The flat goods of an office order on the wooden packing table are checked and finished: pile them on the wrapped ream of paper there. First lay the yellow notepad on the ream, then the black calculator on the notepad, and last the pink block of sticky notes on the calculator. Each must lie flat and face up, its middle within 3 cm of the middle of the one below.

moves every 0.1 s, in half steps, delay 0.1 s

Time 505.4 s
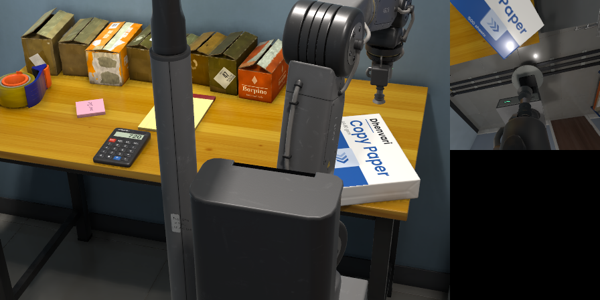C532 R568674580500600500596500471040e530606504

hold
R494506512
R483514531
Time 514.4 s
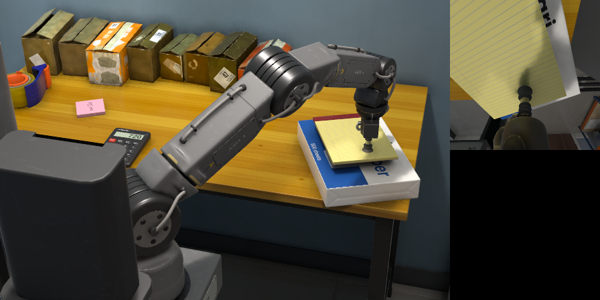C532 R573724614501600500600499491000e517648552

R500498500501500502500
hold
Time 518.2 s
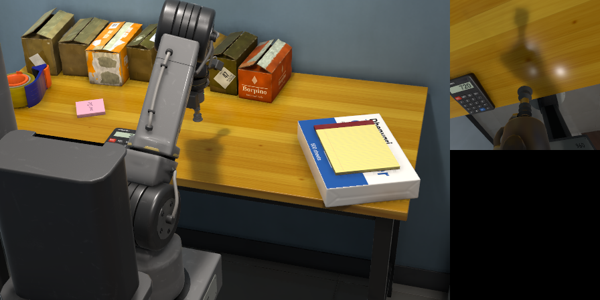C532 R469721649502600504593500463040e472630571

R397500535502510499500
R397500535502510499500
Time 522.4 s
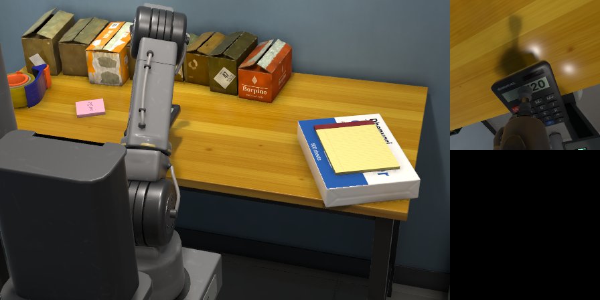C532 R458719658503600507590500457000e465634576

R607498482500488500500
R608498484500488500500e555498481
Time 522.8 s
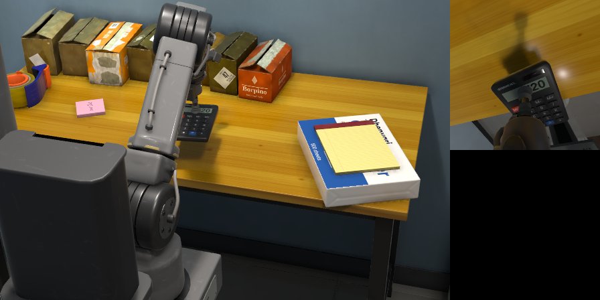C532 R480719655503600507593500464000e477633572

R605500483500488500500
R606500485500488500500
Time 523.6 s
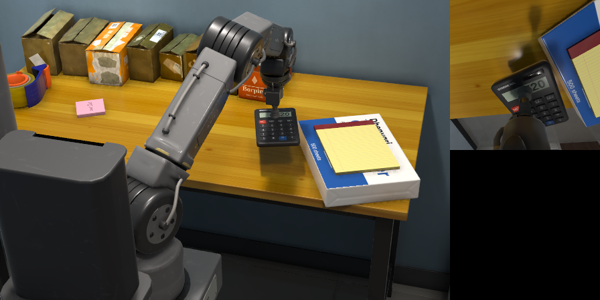C532 R527719647502600507598500481000e498640566

R607500482500488500500
R606500485500490500500
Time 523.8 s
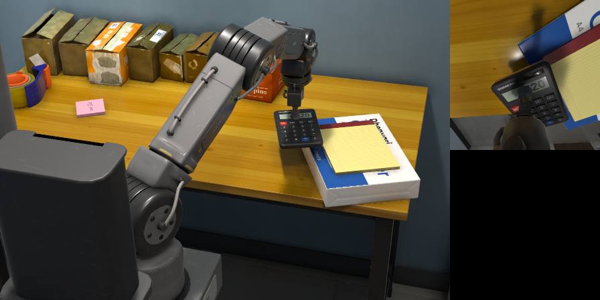C532 R539719645501600507599500486000e503644565

R603500484500492500500
R593500484500492500500
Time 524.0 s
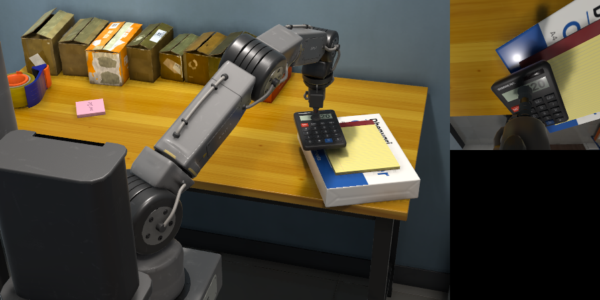C532 R553719642500600507599500490000e508650566

R581500487501494497500
R558500492
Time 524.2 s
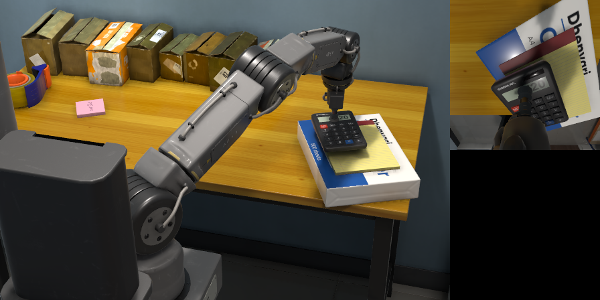C532 R562719641501600507600500492000e511656566

R537500494500498500500
R519500496
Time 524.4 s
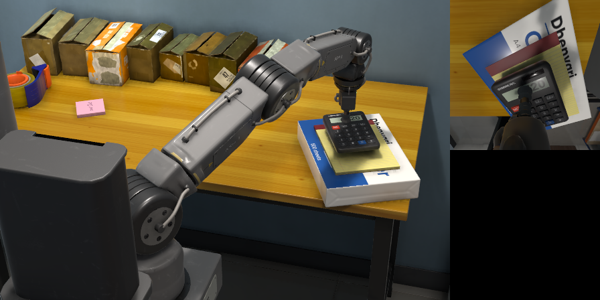C532 R565719640500600507600500493000e512660567

hold
hold
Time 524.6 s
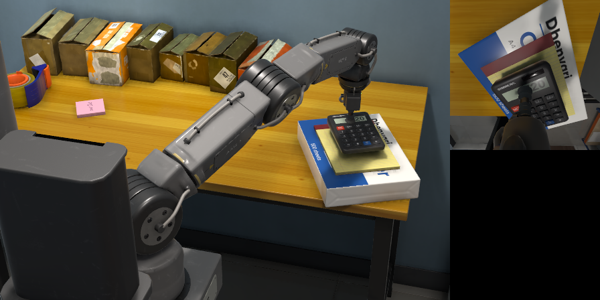C532 R565720640501600507600500493000e512661567

hold
hold
R500510500500498500500
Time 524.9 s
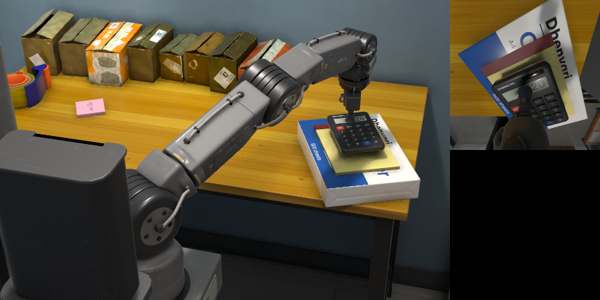C532 R565720640501600508600500493000e512661567

R502522499497496499500
R502524499
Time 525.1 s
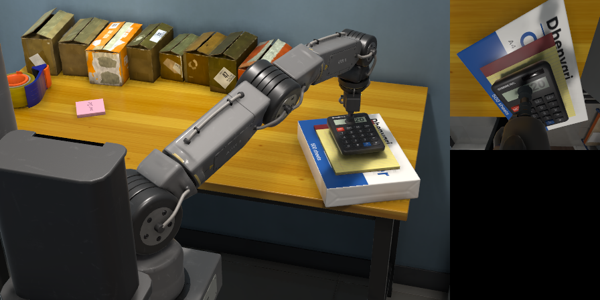C532 R565723640501600506600500494000e513662568

R500518500500500500500
R500512500
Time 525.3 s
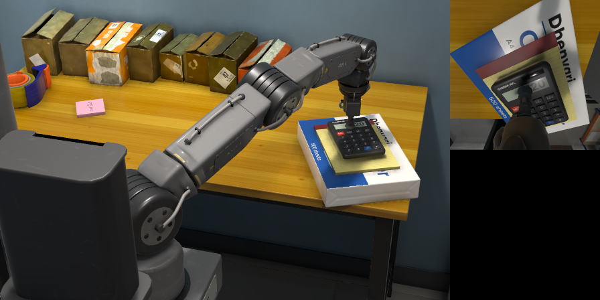C532 R565724640501600507600500494000e513663568

R500510500500500500530
hold
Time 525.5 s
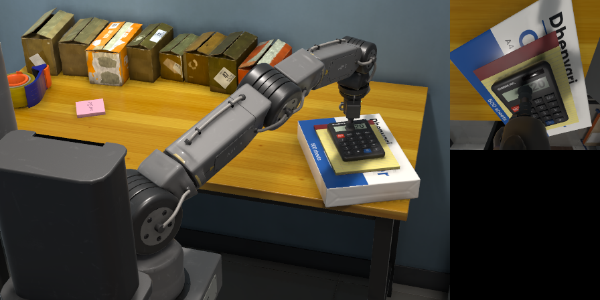C532 R565725640501600507600500494000e513663568

hold
hold
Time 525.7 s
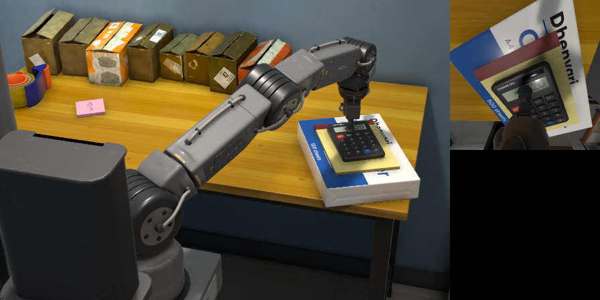C532 R565725640501600507600500494040e513664568

hold
hold
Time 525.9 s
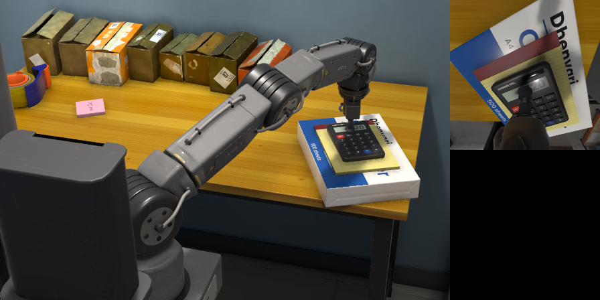C532 R565725640501600507600500494040e513664568

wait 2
R497480502
R487460506
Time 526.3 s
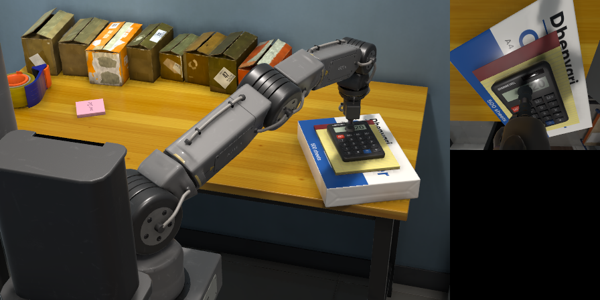C532 R565724641501600507600500494040e513663568

R458456520
R430466536500504500500
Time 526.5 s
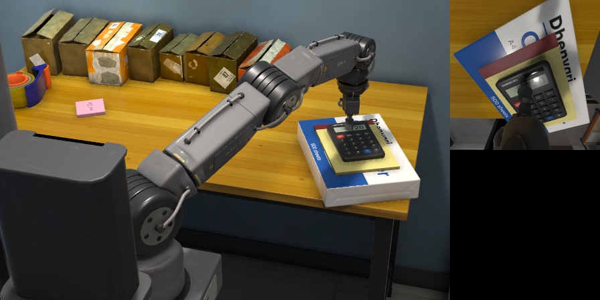C532 R561719642501600507600500494040e511659568

R413476546497506499500
R408486547496508501500e465482519
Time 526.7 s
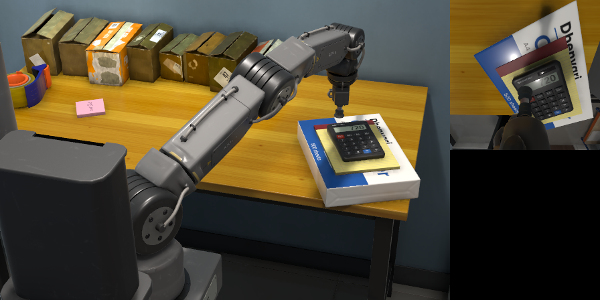C532 R554717646501600507600499492040e506655570

R407494548497508502500
R407498548498510501500
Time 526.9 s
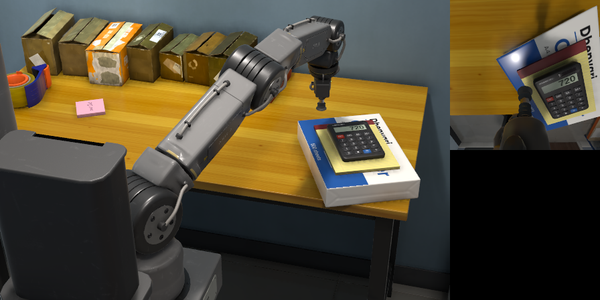C532 R544715652501600505599500489040e503654573

R405500549497510499500
R407502548496510501500
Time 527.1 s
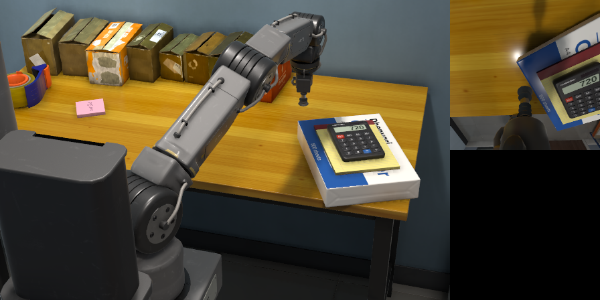C532 R531715658501600504599499485040e498654576

R407504548497510502500
R410508545497508502500
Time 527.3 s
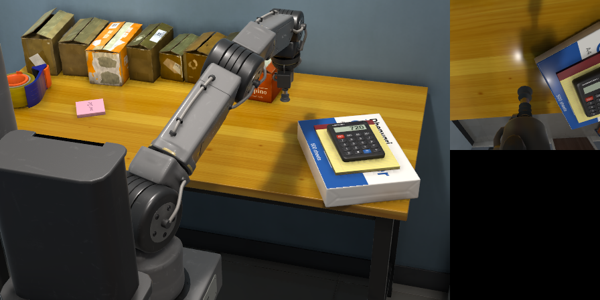C532 R523716662501600502598500482040e493656580

R427524536497508499500
R449542525497508499500
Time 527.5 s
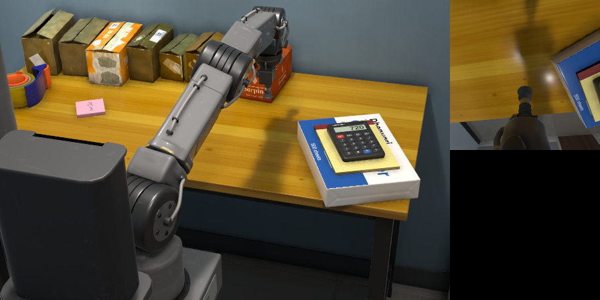C532 R513717667500600501598500479040e488659584

R473542514498506501500
R492536506
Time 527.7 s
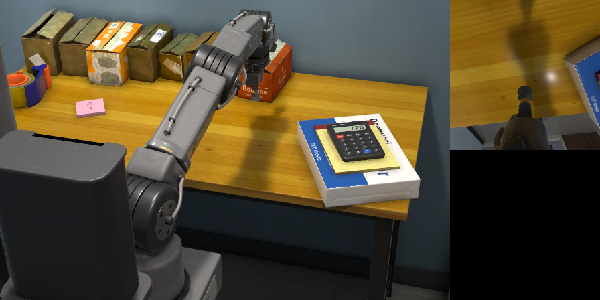C532 R508723670500600500597500475040e487662586

R498520501
hold
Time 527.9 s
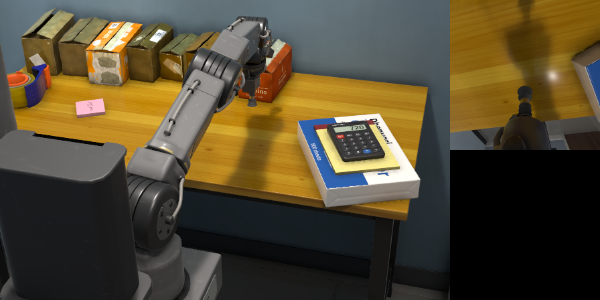C532 R508725670500600500597500475040e487663586

hold
hold
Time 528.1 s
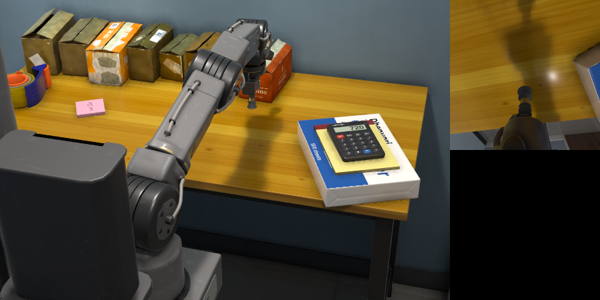C532 R508725670500600500597500475040e487663586

hold
B500504500
B500512500
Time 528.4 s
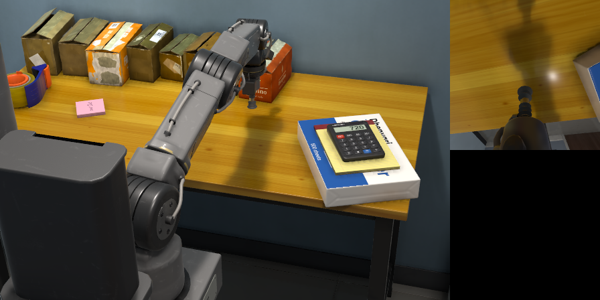C532 R508725670500600500597500475040e486663586

B500521500
B500530500
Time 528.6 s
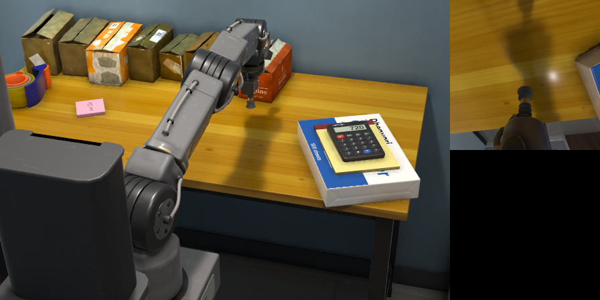C532 R504725671500600500597500475040e482663588

B500538500
B500546500
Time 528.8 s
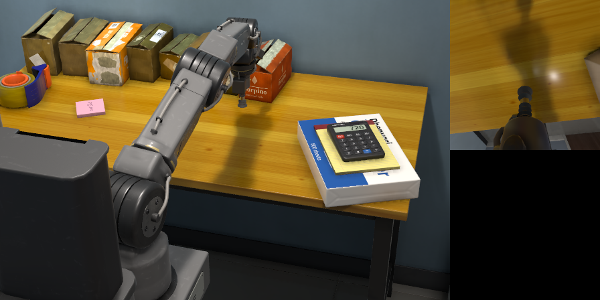C532 R498725673500600500597500475040e474663590

B500552500
B500557500
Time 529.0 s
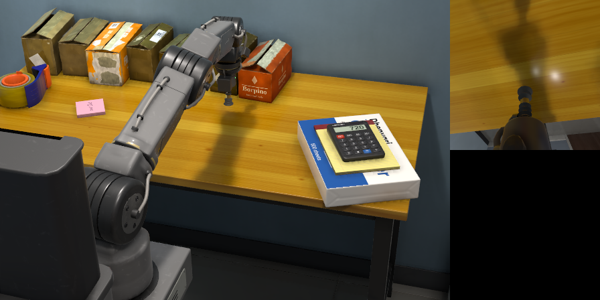C532 R485725677500600500597500475040e463663594

B499561500
B499564500
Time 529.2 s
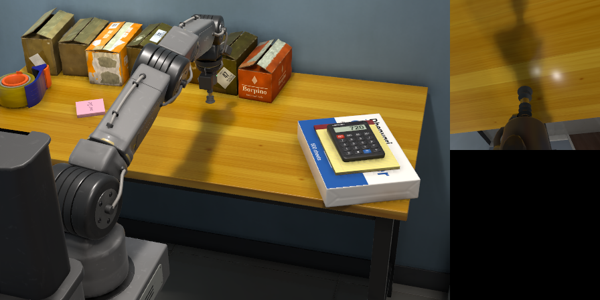C532 R475725680500600500597500475040e450663597

B500567500
B500568500
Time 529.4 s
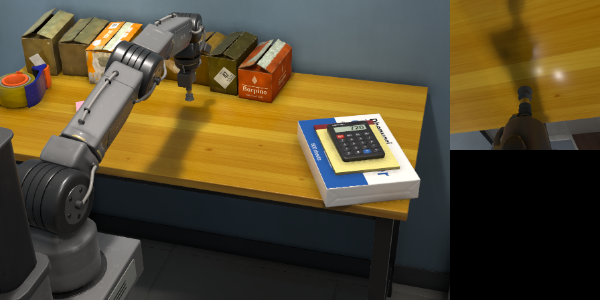C532 R461725684500600500597500475040e436663602

B500568499
B500567499
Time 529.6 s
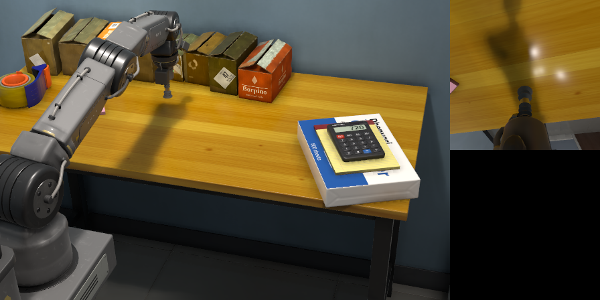C532 R446725689500600500597500475040e421663606

B499565500
B499561500
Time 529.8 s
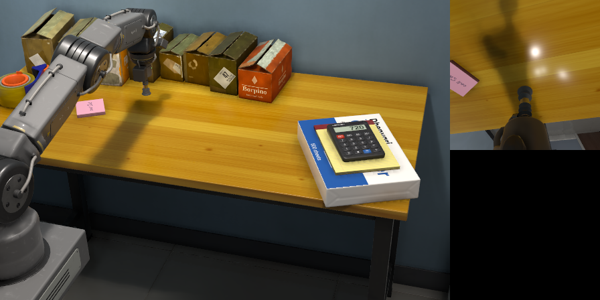C532 R429725694500600500597500475040e407663610

B500556500
B500551500
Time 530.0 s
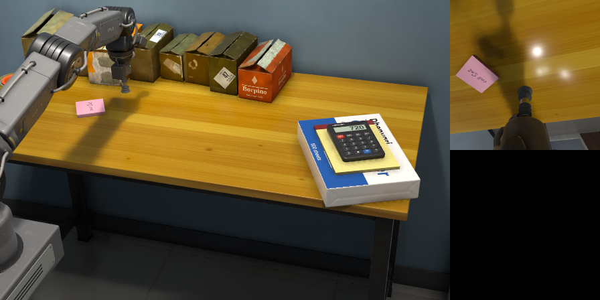C532 R417725698500600500597500475040e395663614

B500545500
B500538500
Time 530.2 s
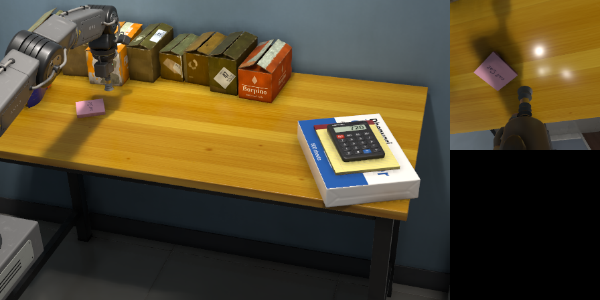C532 R409725700500600500597500475040e385663617

B500530500
B500521500
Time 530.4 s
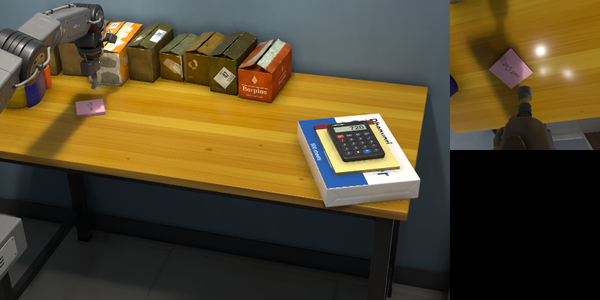C532 R401725703500600500597500475040e378663619

B500513500
hold
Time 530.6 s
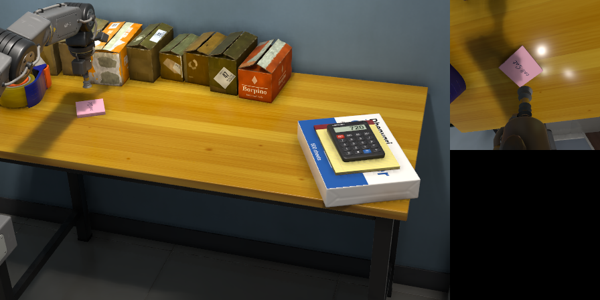C532 R397725704500600500597500475040e375663620

hold
hold
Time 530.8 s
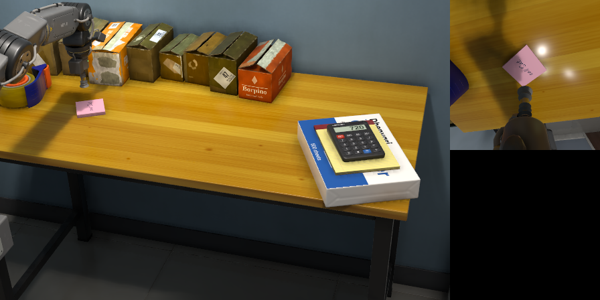C532 R397725704500600500597500475040e375663620

hold
hold
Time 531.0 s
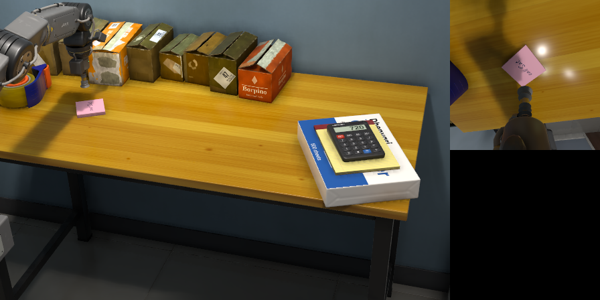C532 R397725704500600500597500475040e375663620

hold
R502522499
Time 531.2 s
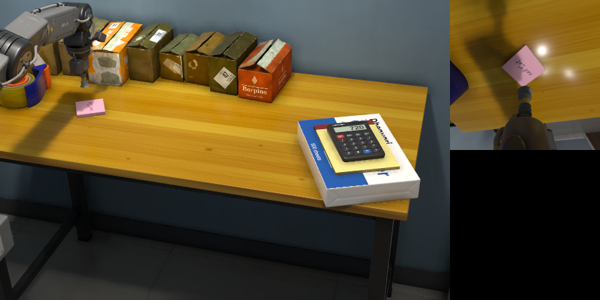C532 R397725704500600500597500475040e375663620

R506546498
R506560498
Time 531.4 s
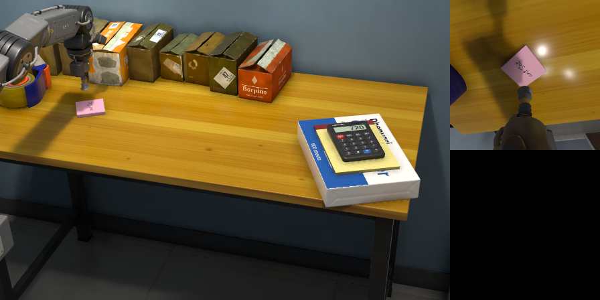C532 R397730704500600500597500475040e376665621

R503560498
R502546499
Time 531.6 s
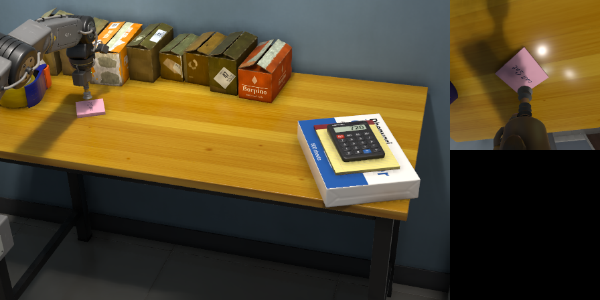C532 R398737704500600500597500475040e376668621

R502532499500500500460
R500520500
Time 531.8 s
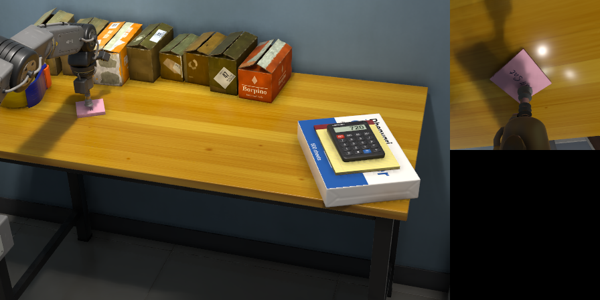C532 R398741703500600500597500475040e377670622

R500514500
R500506500
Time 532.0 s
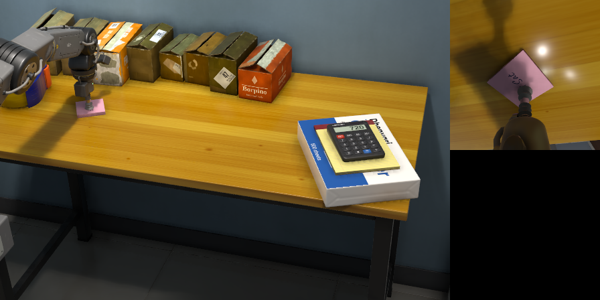C532 R398743703500600500597500475000e377670622

R500502500
hold
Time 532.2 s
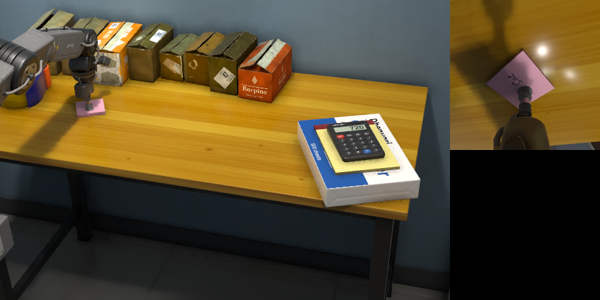C532 R398743703500600500597500475000e377671622

hold
hold
hold
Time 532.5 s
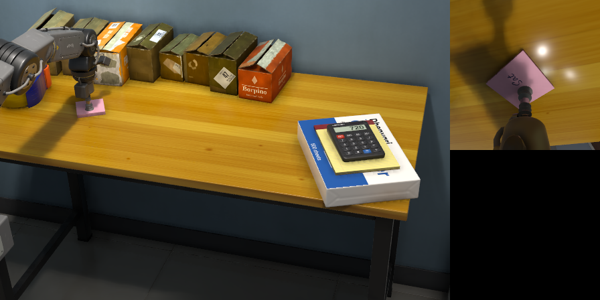C532 R398743703500600500597500475000e377671622

R500478500
R502454499
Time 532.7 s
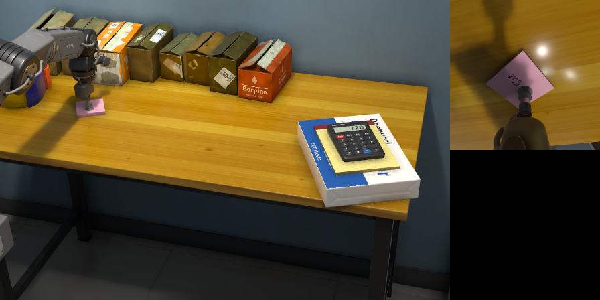C532 R398741704500600500597500475000e377670622

R507430493
R515418483500502500500
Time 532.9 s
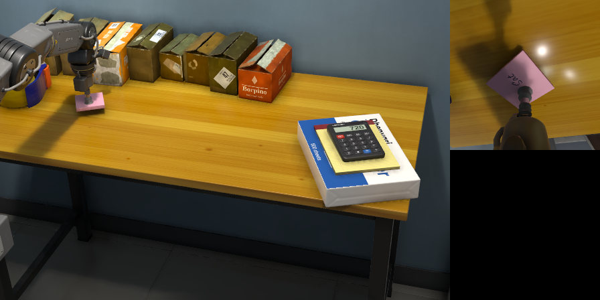C532 R399731702500600500597500475000e377665620

R531420464
R547432448500502500500
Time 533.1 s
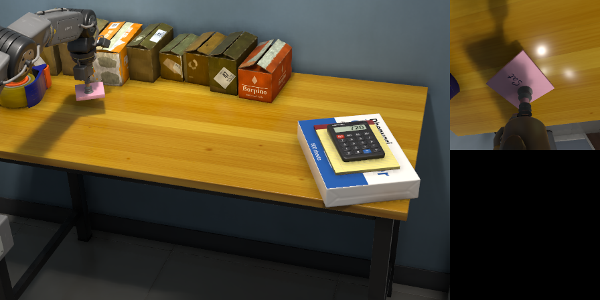C532 R403723698501600500597500474000e378657617

R559452437498504501500
R563468430498504501500
